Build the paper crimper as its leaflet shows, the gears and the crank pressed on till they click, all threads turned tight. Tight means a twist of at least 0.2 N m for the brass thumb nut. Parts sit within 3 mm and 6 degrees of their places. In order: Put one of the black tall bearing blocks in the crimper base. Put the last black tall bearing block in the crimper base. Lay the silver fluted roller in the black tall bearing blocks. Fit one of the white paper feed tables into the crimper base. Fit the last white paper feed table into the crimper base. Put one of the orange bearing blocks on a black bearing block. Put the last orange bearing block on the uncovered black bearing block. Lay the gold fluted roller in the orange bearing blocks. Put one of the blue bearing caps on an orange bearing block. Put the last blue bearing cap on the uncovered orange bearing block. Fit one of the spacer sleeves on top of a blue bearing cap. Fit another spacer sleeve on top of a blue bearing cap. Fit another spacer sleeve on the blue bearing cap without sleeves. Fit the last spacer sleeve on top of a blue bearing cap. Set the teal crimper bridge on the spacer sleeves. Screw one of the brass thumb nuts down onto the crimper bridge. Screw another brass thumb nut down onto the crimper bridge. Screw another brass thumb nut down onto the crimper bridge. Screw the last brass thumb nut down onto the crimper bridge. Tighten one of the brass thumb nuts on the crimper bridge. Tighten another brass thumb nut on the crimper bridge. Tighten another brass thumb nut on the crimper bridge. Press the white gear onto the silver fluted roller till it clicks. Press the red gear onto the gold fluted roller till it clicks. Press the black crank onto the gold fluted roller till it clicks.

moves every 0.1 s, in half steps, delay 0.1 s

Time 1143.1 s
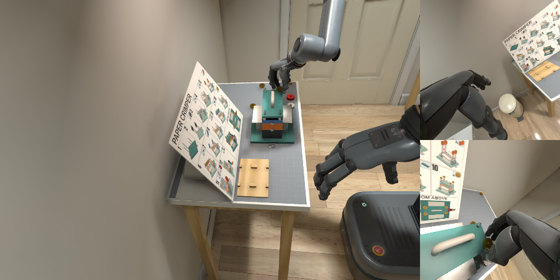C544 R540666484499600500451500587030t517523624i526570625m506570625r487541560e600570523 L548611333500600499600500491096t517513622i529394623m506393625r482393621e653583301

R500498500500470500500
R500496500500430500500r500499504e533476539
R502496500500408500500
R504496500500402500500
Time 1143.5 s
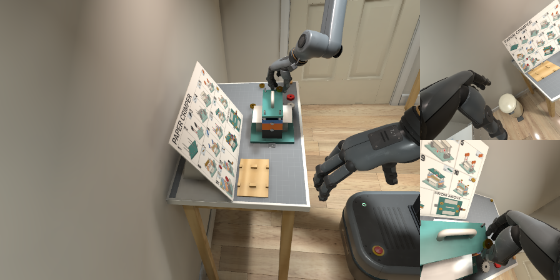C544 R540666484500600500426500567030t517523624i526570625m506570625r487540566e603568527 L548612332500600500600500491096t517513622i529394623m506393625r482393621e653583301

R504498502500400502500e554488552
R502498500501398508500
R502494498498398516500
R504492502495400523500
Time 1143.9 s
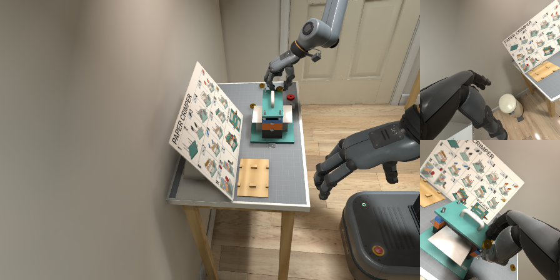C544 R540665484496600500400496499030t517523624i526570625m506570625r487540566e614565538 L548611333500600499600500491096t517513622i529394623m506393625r482393621e653582301

R507494507494400517500
R507500509497398508500
R501500506498398502500
R496502502500400498500e461522478
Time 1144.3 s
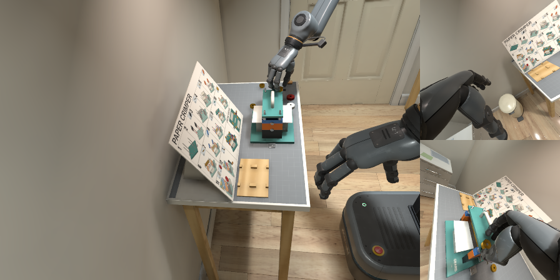C544 R541664485490599490435486425030t517523624i526570625m506570625r487540566e622571545 L548611333500600499600500491096t517513622i529394623m506393625r482393621e653583301

R496500498504400498500
R498504500511400495500
R498504498518400496500
R498504498520398500500
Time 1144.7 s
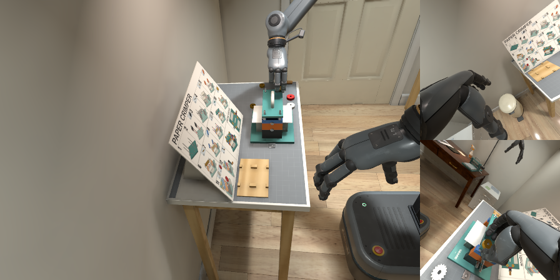C544 R541665485498600492493492401030t517523624i526570625m506570625r487540566e613574538 L548611333500600499600500491096t517513622i529394623m506393625r482393621e653583301

R500504498514400502500
R498500498506400501500
R498498498502400500500e446524413
R498498500502398500500
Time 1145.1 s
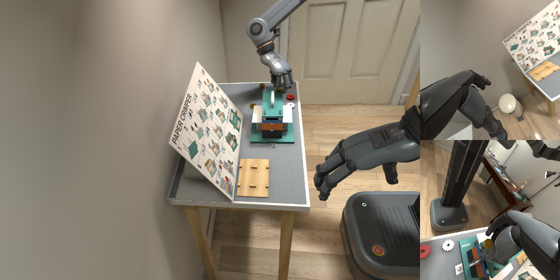C544 R541666485499600500569500428030t517523624i526570625m506570625r487540566e596580518 L548611333500600499600500491096t517513622i529394623m506393625r482393621e653582301

R498500498502398500500
R500506498502402500500
R498504498502430500500
R498500498502468500500
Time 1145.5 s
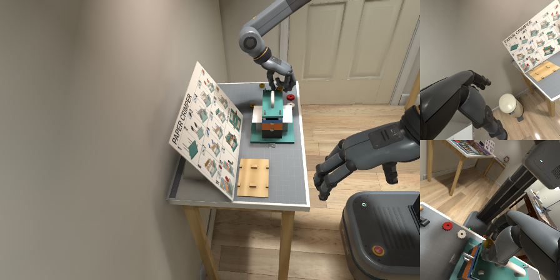C544 R540666485499600500598501482030t517523624i526570625m506570625r487540566e591582506 L548612332500600499600500491096t517513622i529394623m506393625r482393621e653582301

hold
hold
Rt500502500i500498500m500498500
Rt500506500i499494500m500495500
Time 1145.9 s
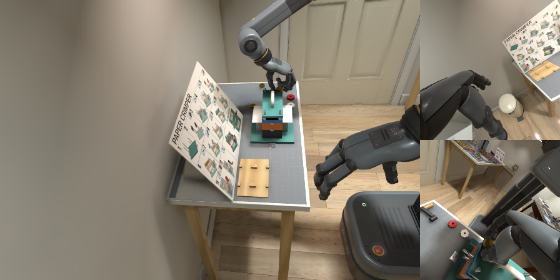C544 R540666485499600500599501489030t517524624i526570625m506570625r487540566e590582503 L548611333500600499600500491096t517513622i529394623m506393625r482393621e653582301

Rm500495500
Rt500505500i499493500m500494500
Rt500500499i499493500m500494500
Ri499493500m500494500
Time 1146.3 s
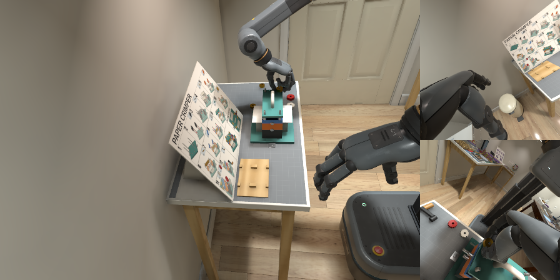C544 R540666485499600500599501489020t517528624i525564625m506565625r487540566e590582503 L548612333500600499600500491096t517513622i529394623m506393625r482393621e653582301

Rt500505499i500498499m500498499
Rt501512498i500497498m500498498r500500498
R498500500500502500500t502517496i500496497m500496497r500500497
R500500500500530500500i500494498
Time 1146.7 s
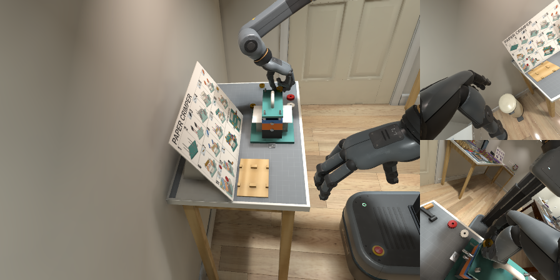C544 R540666485499600500599501489017t517529624i525562625m506564625r487540565e590582503 L548612333500600499600500491096t517513622i529394623m506393625r482393621e653582301

R502500500500568500500t501514496i499493498m500494497r500500497
R504498500498592500500r500500497e519488562
R504500500498600500500m500493498
R502500498498600500500r500500497
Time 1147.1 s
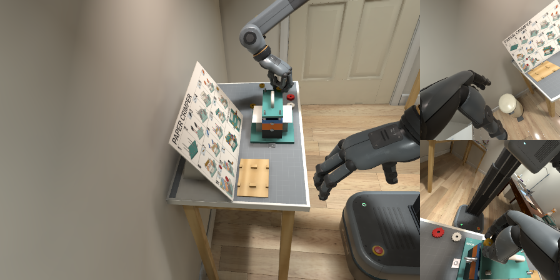C544 R540666485500600501581501441016t516530623i525562625m506564624r487540562e593582511 L548612333500600499600500491096t517513622i529394623m506393625r482393621e653583301

R502498498498600500500
R502498500494600499500
R500500500488600497500m500493497r500501498
R500500500484598500500
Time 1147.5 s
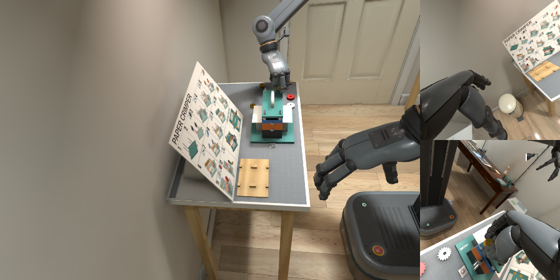C544 R541666485500600498519498402016t516529623i525562625m506564625r487540559e603577528 L548611333500600499600500491096t517513622i529394623m506393625r482393621e653583301

R500498502484598504500
R500498500490600503500r500501499
R500500498496600502500
R500498498498598502500
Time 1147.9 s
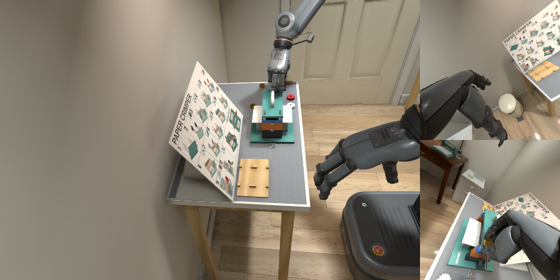C544 R541666485494599491440490421016t516530623i525562625m506564625r487542557e620572544 L548611333500600499600500491096t517513622i529394623m506393625r482393621e653583301

R498498498500598502500
R496498496502600496500e482462480
R492496497505600487500e469480475
R494498501506600483500e458498468
